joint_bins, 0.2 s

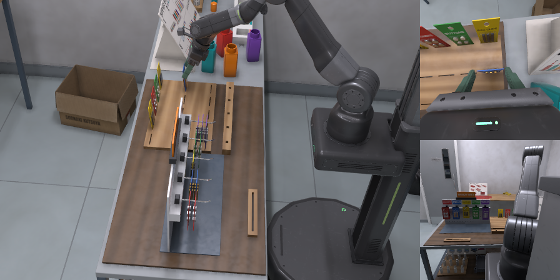R joints 22 54 70 15 36 -34, 661 -279 109, 39 1 -92, 1 -100 0, 68. Torso joints 502. Base. Camera 491 1485 1375, 3 -73 -68, -100 -7 4

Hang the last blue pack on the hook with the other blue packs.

128 132 126 128 127 128 158 128 128 128 128
